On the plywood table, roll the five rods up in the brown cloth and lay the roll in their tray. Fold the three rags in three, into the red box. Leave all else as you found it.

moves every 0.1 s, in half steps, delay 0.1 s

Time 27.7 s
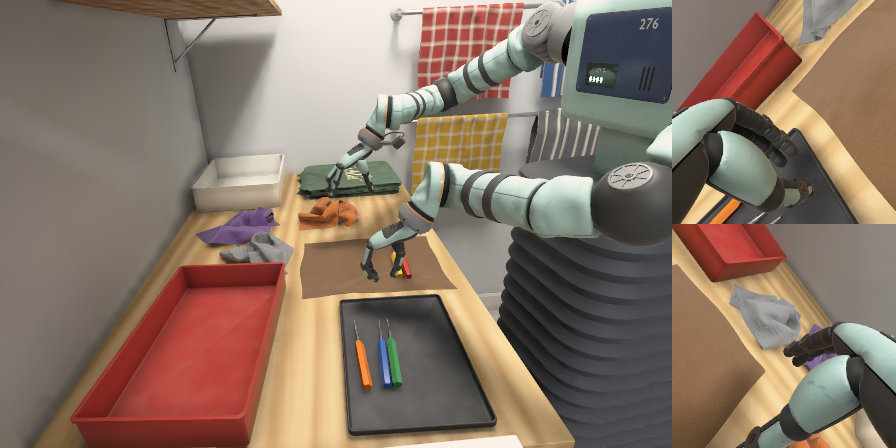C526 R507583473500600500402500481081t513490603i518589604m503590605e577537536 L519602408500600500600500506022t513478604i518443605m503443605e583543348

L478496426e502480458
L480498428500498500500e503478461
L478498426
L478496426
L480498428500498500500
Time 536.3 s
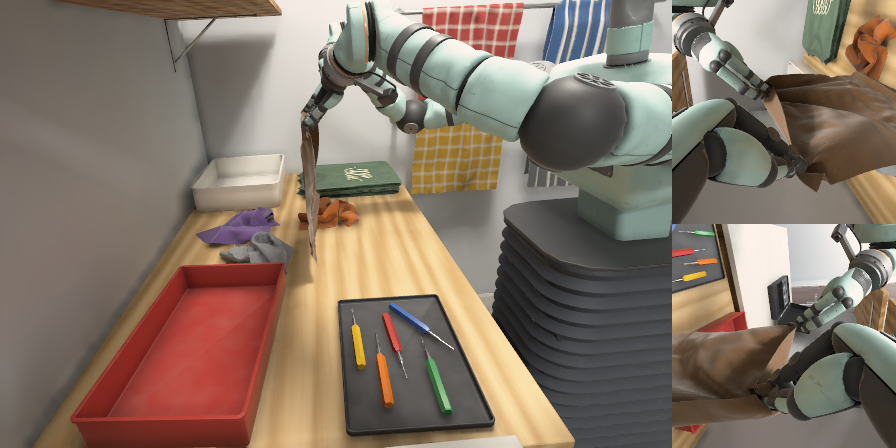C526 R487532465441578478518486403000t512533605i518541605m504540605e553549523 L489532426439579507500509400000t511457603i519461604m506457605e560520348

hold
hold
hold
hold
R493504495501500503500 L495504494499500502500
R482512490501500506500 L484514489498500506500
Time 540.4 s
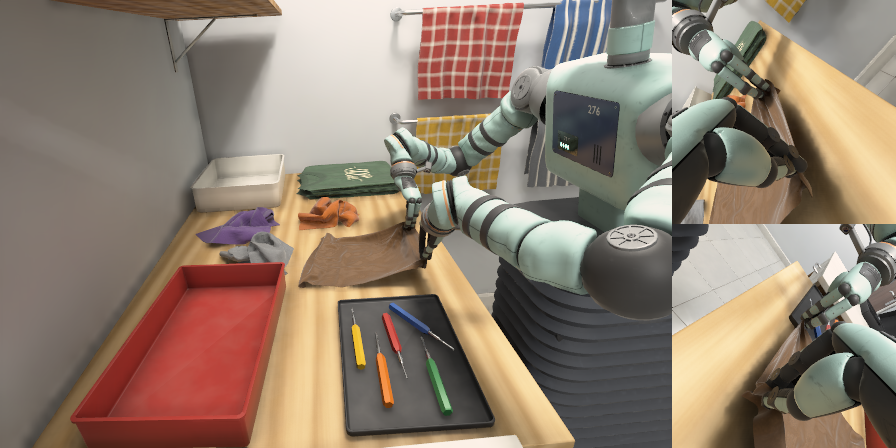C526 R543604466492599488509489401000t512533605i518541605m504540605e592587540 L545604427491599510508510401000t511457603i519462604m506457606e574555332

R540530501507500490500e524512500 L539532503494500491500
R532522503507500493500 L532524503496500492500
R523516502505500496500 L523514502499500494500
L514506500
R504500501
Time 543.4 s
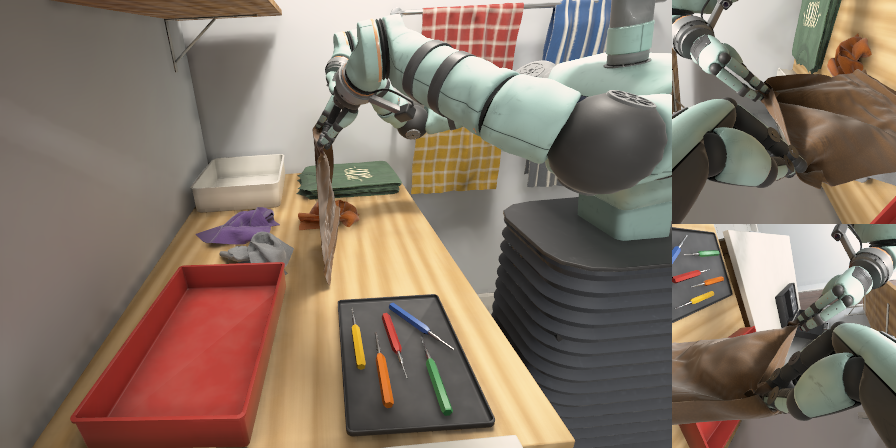C526 R492538457447582479517486402000t512534605i518541605m504540605e553552521 L494538418444582507501509400000t511457603i519462604m506457606e564524340

R430472493498502520500 L430474493498498520500
R441484493499502516500 L441484493499498516500
R461492497499502512500 L462492495499500512500
R482496497 L484494499
R498498499 L497496501
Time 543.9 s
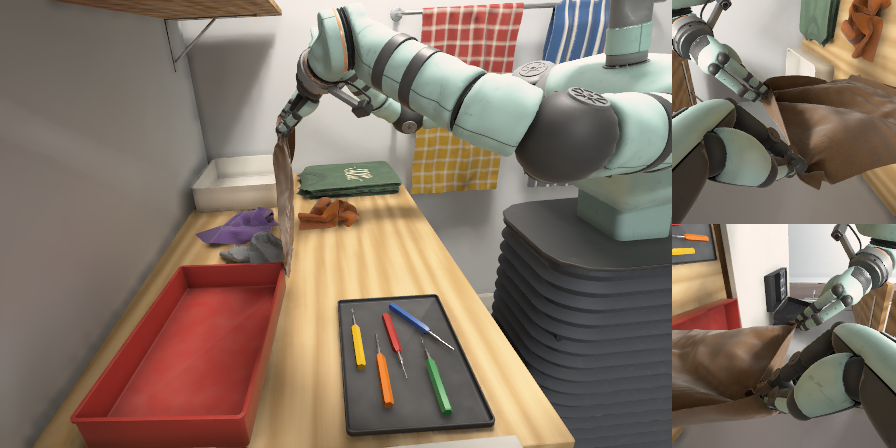C526 R475533455437574478519487403000t512534605i518541605m504540605e549546511 L478533417434574506499508400000t511457603i518462604m506457606e559524348

hold
L504498501
hold
hold
hold
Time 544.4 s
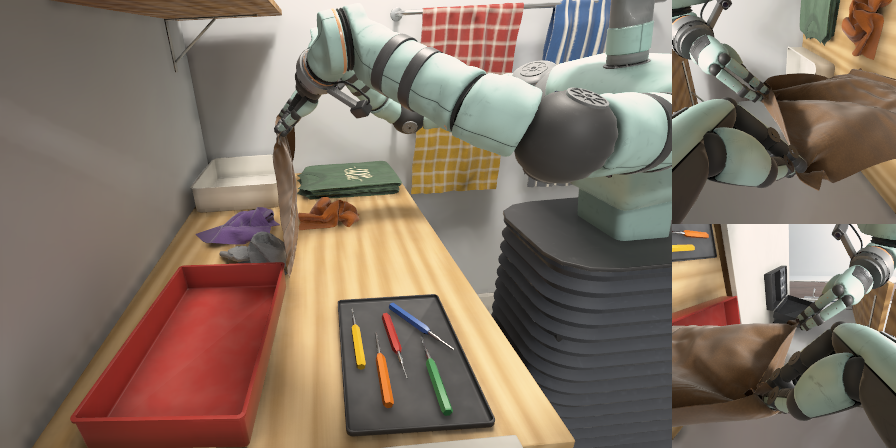C526 R475533455436574478518488402000t512534605i518541605m504540605e549546511 L478533417433574506500508400000t511457603i518462604m506457606e559524349

hold
hold
hold
hold
hold
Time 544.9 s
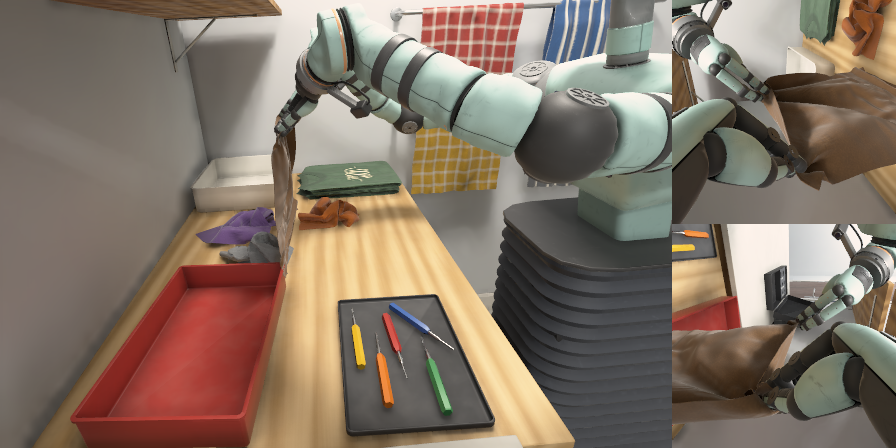C526 R475533455436574479518488402000t512534605i518541605m504540605e549546511 L478533417433574506500508400000t511457603i518462604m506457606e559524349

hold
hold
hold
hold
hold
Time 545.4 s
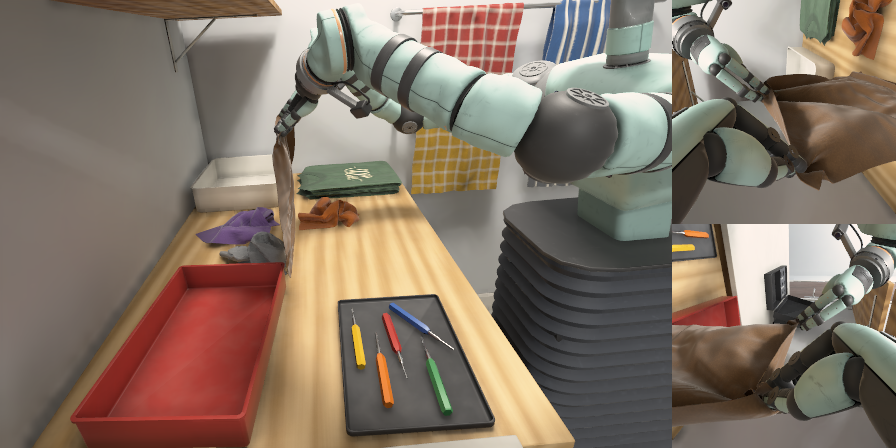C526 R475533455436574479518488402000t512534605i518541605m504540605e549546511 L478533417433574506500508400000t511457603i518462604m506457606e559524349

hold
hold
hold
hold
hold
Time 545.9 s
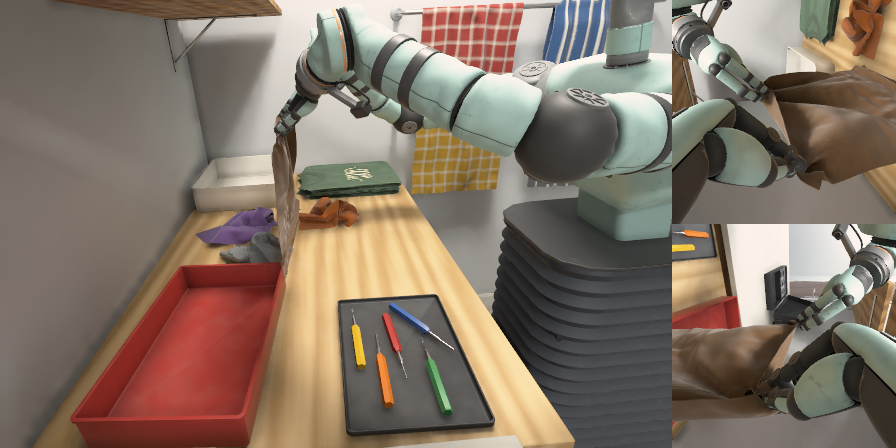C526 R475533455436574479518488402000t512534605i518541605m504540605e549546511 L478533417433574506500508400000t511457603i518462604m506457606e559524349

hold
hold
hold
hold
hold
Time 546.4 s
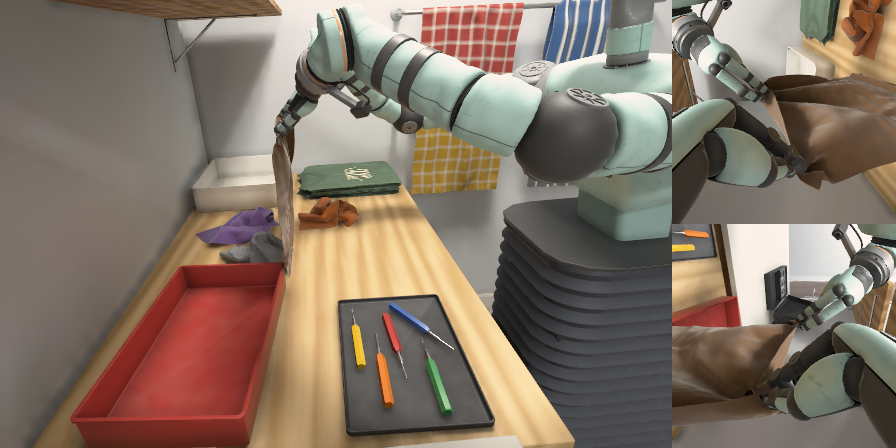C526 R475533455436574479518488402000t512534605i518541605m504540605e549546511 L478533417433574506500508400000t511457603i518462604m506457606e559524349

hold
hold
R507508500 L507508500
R513520502498500499500 L513522499501498498500
R524528504499500494500 L522530500502498494500e506510487
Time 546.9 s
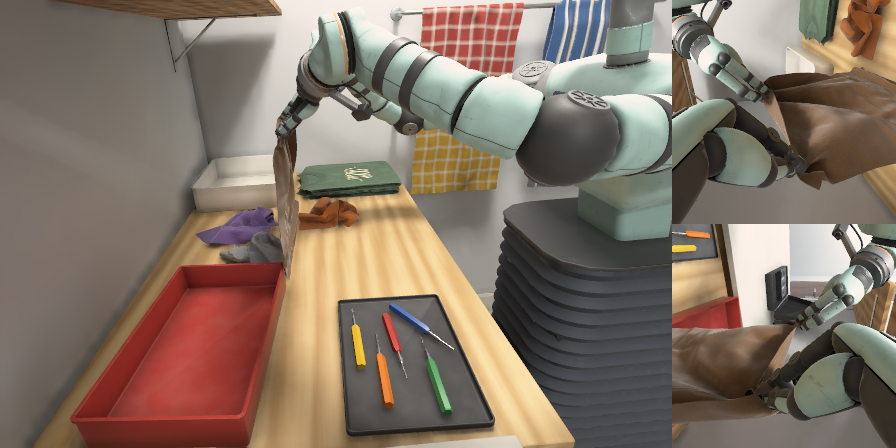C526 R476535455436574478518487402000t512534605i518541605m504540605e549547511 L478534417433574506500508400000t511457603i518462604m506457606e559525348

R533532506501500491500 L533534501501500491500
R540532506501500491500 L539532503501500491500
R543532505502498490500 L543532505501500488500
R543530505501498488500 L543530505502502487500
R541530507501500488500 L543532505502502487500
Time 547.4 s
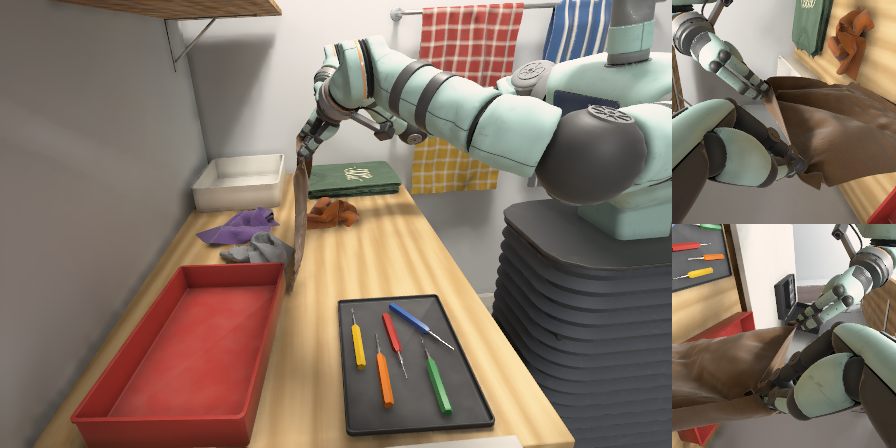C526 R486544456442579479517487402000t512534605i518541605m504540605e553555517 L488544418440580506501509400000t511457603i518462604m506457606e562527342

R541532507502500487500 L541532504501500488500
R540532506502500487500e514526512 L540532506501500488500
R540532506501500488500 L540534506501500488500
R540534506501498488500 L538534505501500488500
R540534506501498488500 L540532506501500488500
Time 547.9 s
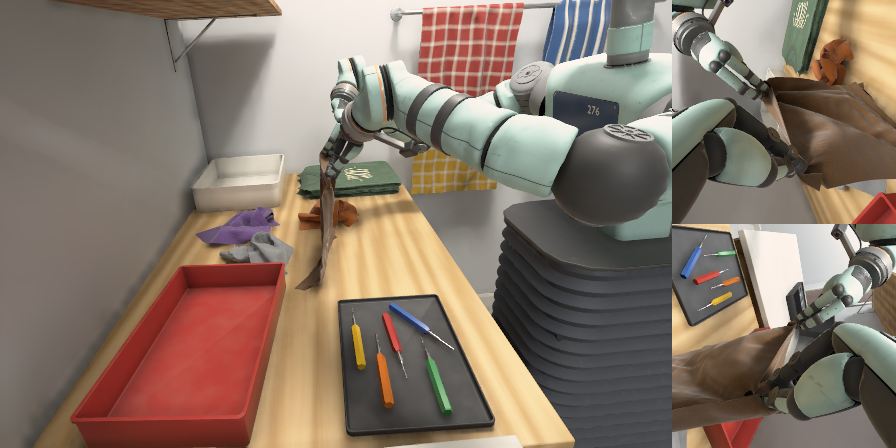C526 R497554458451585480516486402000t512534605i518541605m504540605e558563523 L499555419449586508502510401000t511457603i518462604m506457606e565531338

R539534507502500490500 L540534506502500490500
R539534507502500490500 L540534506502500490500
R538534505501500488500 L540534506501502488500
R538534505501500488500 L538534505501502488500
R539534507502500487500 L538534505501500488500m498512494
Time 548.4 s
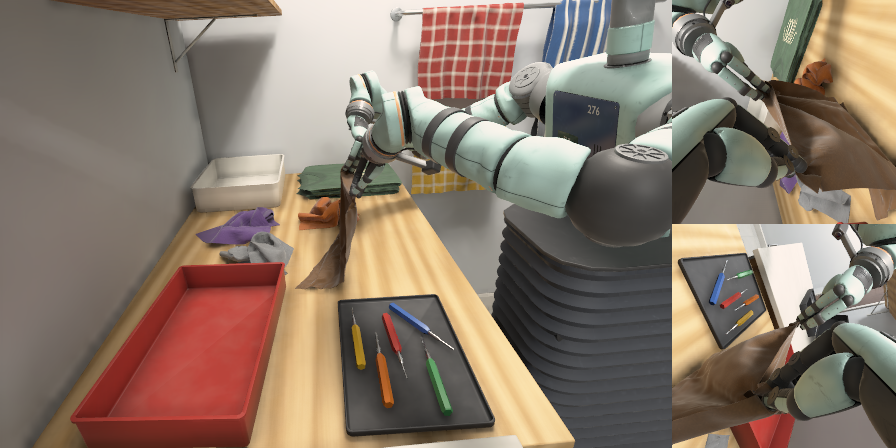C526 R509566460461590481514485402000t512534605i518541605m504540605e565570529 L511566421459591509503511401000t511457603i518462604m506456606e568536334

R539534507502498487500 L539532507501500488500
R538534505501498488500e522524508 L539534507501500488500
R538534505502500490500e523524506 L540534506502500490500
R540534506502500490500 L540534506502500490500
R540534506501500488500 L540534506501500488500i498512493
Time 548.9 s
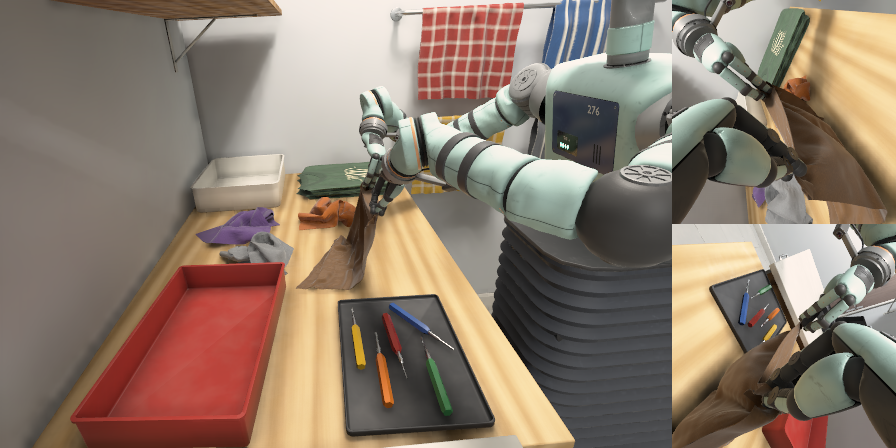C526 R518576462470594482513486402000t512534605i518541605m504540605e571575532 L520576423468594510505512401000t511456602i517465603m503458606e569539332

R538534505501500488500 L540534506500500490500
R537534506502500490500 L538534505500500490500
R537534506503500492500 L538534505500500490500
R538534505503500492500 L537534506500500490500
R538534505502500490500e527520504 L539536507500500490500
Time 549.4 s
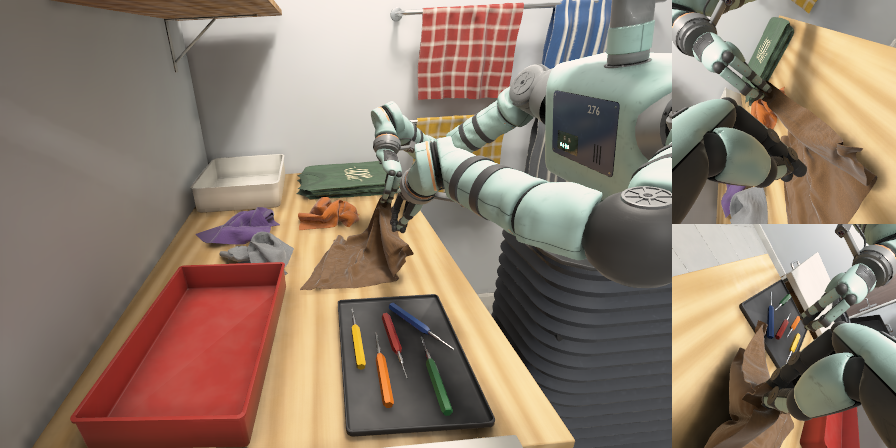C526 R529586463479596484511486402000t512534605i518541605m504540605e579580537 L531586424477597510506512401000t511456602i517465603m503458606e571544331

R538536505502500490500 L540536506501500491500
R538536505504500491500 L540534506501500491500t503498499i500499500m501504498
R538534505503500492500 L537536506498500492500
R538534505501500491500 L537536506498500492500t503495498i500501500
R538536505502500490500 L538534505500500490500t503494497m501505497
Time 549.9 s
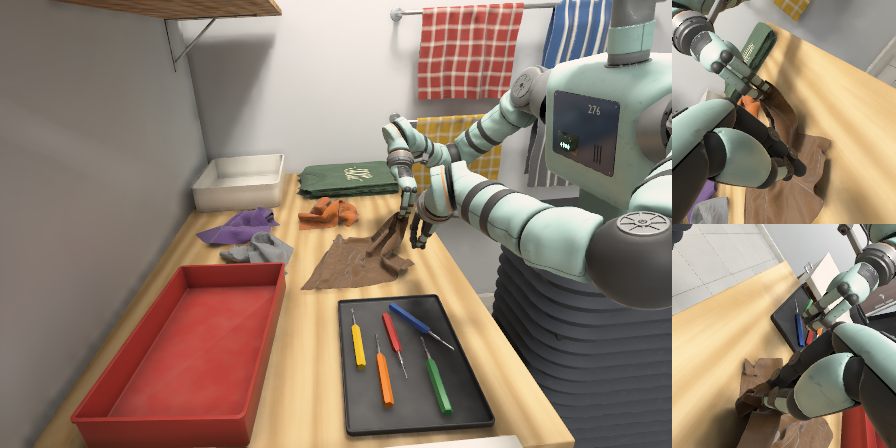C526 R539597465487598486510487401000t512534605i518541605m504540605e587585539 L541597426486598510507511401000t511457602i517465602m503457606e573550331

R537536506504500491500 L538536505500500490500t502499499i501498501m501504498
R537534506504500491500e530516502 L539534507498500492500t501506502i502495502m500501500
R539534503504500491500 L540534506498500492500t500504501
R541534504506500492500 L540534506497500491500
R540532506507500493500 L539530507494500491500t499504501
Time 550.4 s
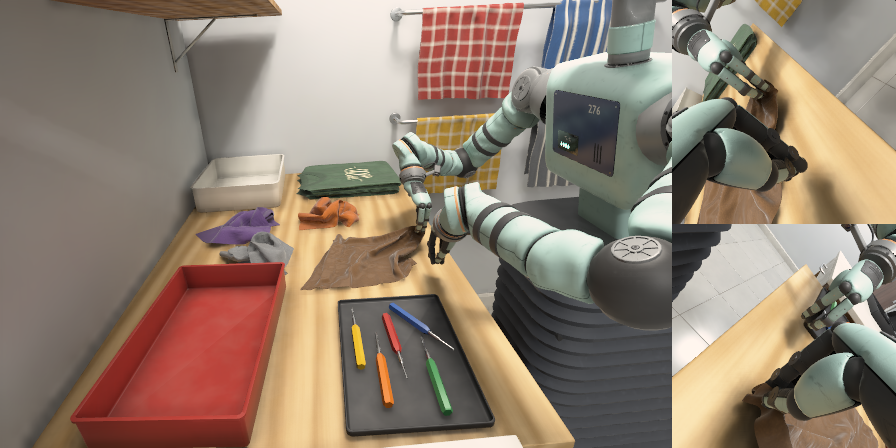C526 R550608466496599490509490401000t512534605i518541605m504540605e596589540 L552608428494599509508509401000t511458602i519462604m502457606e576557331

R531522504506500495500 L533522506495500494500t499504501i502497501
R520514502505500496500 L522514503496500495500
R512506501 L512506501t499503500
R506500499501500498500
L503498499
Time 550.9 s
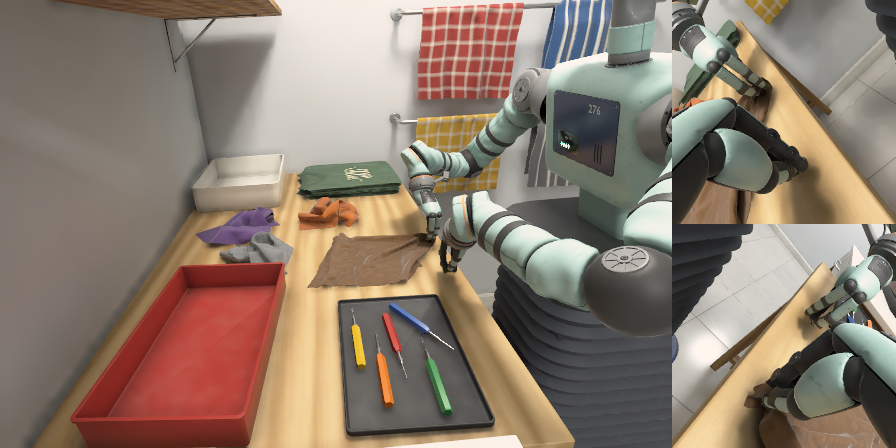C526 R556613467500600494508494400000t512534605i518541605m504540605e601590542 L558613429499600505509505401000t511459602i520462604m502458606e576561333

Lt498501500i502497501
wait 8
Li502497501
hold
hold
hold
hold
hold
hold
hold
Lt497501500
hold
hold
hold
Li500498500
Lm499500500
Lt498501499
hold
hold
Li501498501
hold
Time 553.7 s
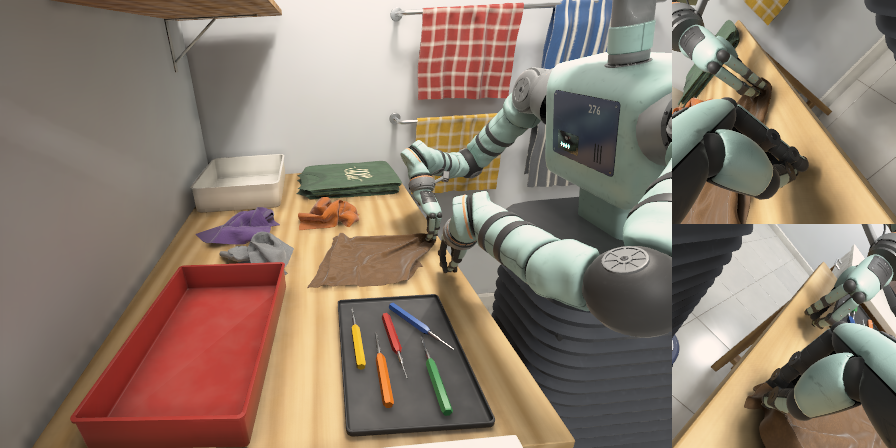C526 R556613467500600494508494400000t512534605i518541605m504540605e601590542 L558613429499600505509505401000t510460601i520462604m502458606e576561333

hold
Lm501500500
hold
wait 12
R502498501 L498494503504500501500
L493490507509500501500t498506501i500496501m500496500
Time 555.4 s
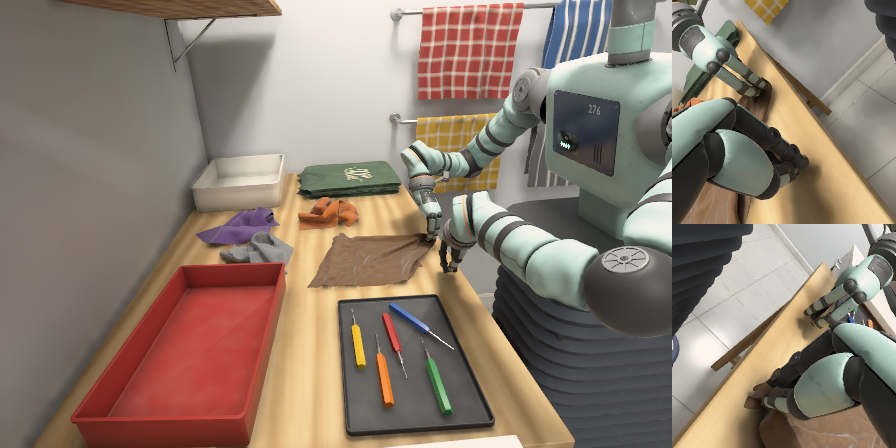C526 R556613467500600494508494400000t512534605i518541605m504540605e601590542 L558613429499600505509505401000t511460601i521461605m502458606e576561333

R502498501 L489486512513500502500t498516502i501487503m499488501
R501498503503500499500 L487482515516500501500t498522502i501482503m500483501
R502498504 L486482517519500501500t500518501i500481501m500485500
R502498504 L486482517519500501500t501510501i500487500m501491500
L486480517518500503500i498493498
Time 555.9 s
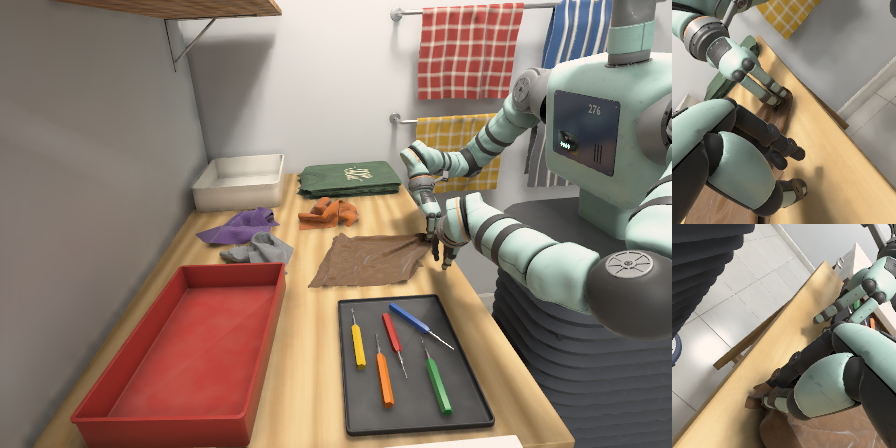C526 R556613468500600495508495400000t512534605i518541605m504540605e601589542 L555609433498598518509518402021t509478603i521447608m502443606e577562333

R502498501502500501500 L484482516518500503500t501502501m501499500
R502500504 L485488519516500501500t501500500
L485492519513500502500t502500500i499499499m500500499
R502498504503500499500 L484498520
R502498504 L484504520t501500501
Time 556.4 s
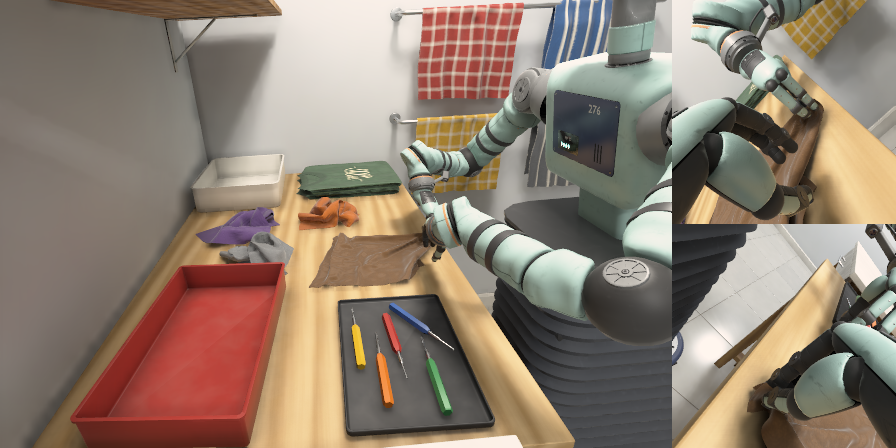C526 R556614469500600496508496400000t512534605i518541605m504540605e601589543 L550606438497594533508533406030t511482603i519440606m503439606e577565335

R501498503 L484506520
R501498503 L485506521t501499501i499500500
R502500504502498501500 L486508520
R501500506503498499500 L487512518
R501500506503500499500 L492518512
